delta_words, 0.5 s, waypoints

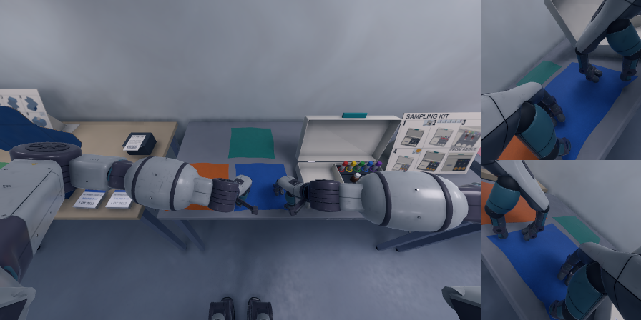R 184 642 318, 0 100 -1, -35 1 94, 45, tips 22 25 153, 30 92 155, 6 88 154. L 9 640 321, 0 100 -1, -34 -1 -94, 35, tips 21 -31 153, 30 -86 155, 6 -86 154. Base. Head 0 50. Camera 672, 0 77 64, 100 0 0

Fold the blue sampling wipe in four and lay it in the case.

R down 1 open 7t500497500i500502500m500506500 L right 0 tipaway 0 open 17t500509500i500492500m500491500 B500500500 E500500
